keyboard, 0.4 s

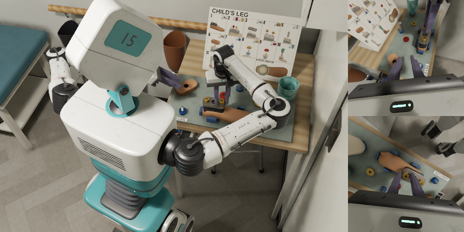R 116 1163 949, 0 100 0, -100 0 -8, 32. L -67 1139 1039, 69 71 11, 16 0 -99, 32. Base. Camera 1285, -6 80 60, 100 7 0

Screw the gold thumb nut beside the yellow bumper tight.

R> x14
